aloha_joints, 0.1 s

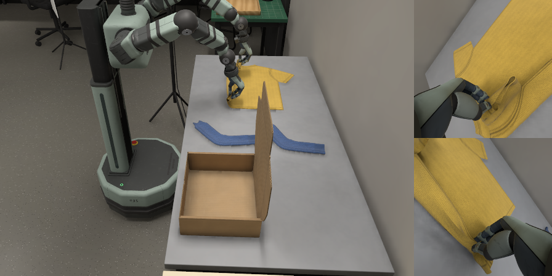R joints 122 13 35 95 39 -11 -10, 528 -132 822, -34 1 -94, 94 -1 -34, 0, tips 12 29 105, 18 42 105, 2 41 107, -11 38 102. L joints 125 -4 6 77 4 -37 4, 576 146 852, -45 0 -90, -90 0 45, 0, tips 13 -37 102, 18 -48 105, 5 -45 104, -10 -42 102. Torso joints 652. Base. Camera 458 -1559 1702, -3 78 -63, 100 3 0
[2.185, -0.075, 0.096, 1.343, 0.071, -0.652, 0.065, 0.00, 0.013, -0.037, 0.102, 0.018, -0.048, 0.105, 0.005, -0.045, 0.104, -0.010, -0.042, 0.102, 2.132, 0.233, 0.619, 1.652, 0.673, -0.192, -0.175, 0.00, 0.012, 0.029, 0.105, 0.018, 0.042, 0.105, 0.002, 0.041, 0.107, -0.011, 0.038, 0.102, 0.652, 0.000, 0.000, 0.000]

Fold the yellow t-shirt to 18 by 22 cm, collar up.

[2.120, -0.076, 0.088, 1.242, 0.069, -0.715, 0.058, 0.00, 0.019, -0.070, 0.080, 0.016, -0.024, 0.093, 0.004, -0.036, 0.099, -0.010, -0.041, 0.102, 2.095, 0.189, 0.607, 1.509, 0.688, -0.355, -0.228, 0.00, 0.019, 0.071, 0.078, 0.015, 0.018, 0.091, 0.005, 0.025, 0.097, -0.011, 0.038, 0.102, 0.652, 0.000, 0.000, 0.000]
